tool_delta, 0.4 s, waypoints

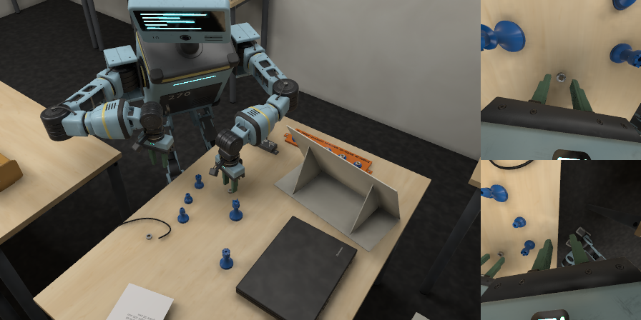R -282 1035 1077, 0 100 0, -94 0 35, 34. L -32 1119 1046, 0 100 0, -62 0 78, 38. Base. Camera 1898, 0 69 73, 100 0 0

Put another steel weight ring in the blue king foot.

R500500500 L498501531 B500500500
